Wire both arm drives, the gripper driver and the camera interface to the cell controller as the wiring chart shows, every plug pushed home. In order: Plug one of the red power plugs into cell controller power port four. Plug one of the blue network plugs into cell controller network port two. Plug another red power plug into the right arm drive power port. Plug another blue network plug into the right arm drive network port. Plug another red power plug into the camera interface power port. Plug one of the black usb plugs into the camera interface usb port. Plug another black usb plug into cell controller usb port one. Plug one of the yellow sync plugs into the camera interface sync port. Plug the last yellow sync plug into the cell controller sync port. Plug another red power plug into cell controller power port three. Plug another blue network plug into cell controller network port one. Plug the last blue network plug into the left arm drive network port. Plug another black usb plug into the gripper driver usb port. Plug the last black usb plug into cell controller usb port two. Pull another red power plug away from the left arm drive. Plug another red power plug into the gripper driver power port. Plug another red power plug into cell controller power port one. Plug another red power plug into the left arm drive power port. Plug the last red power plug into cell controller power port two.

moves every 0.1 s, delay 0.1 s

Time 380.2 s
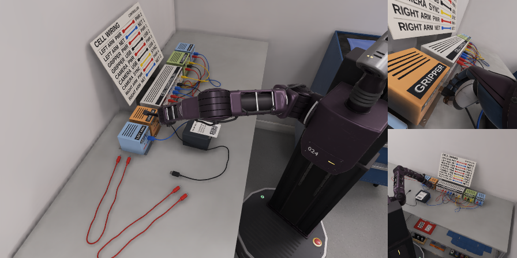C547 R463698444469594513524494597012t513525605i520551605m505550605r491536547l481535542e513618380

R503499499
hold
hold
R502500500
hold
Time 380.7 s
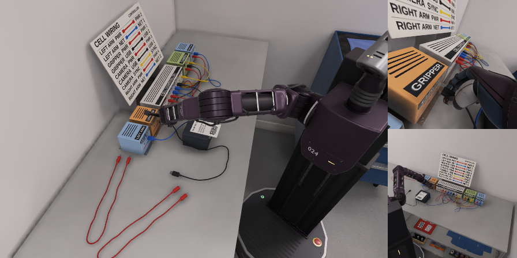C547 R463698444469594513524494597012t513525605i520551605m505550605r491536547l481535542e513618380

R501499501
R500499501
R499499501
R498499501
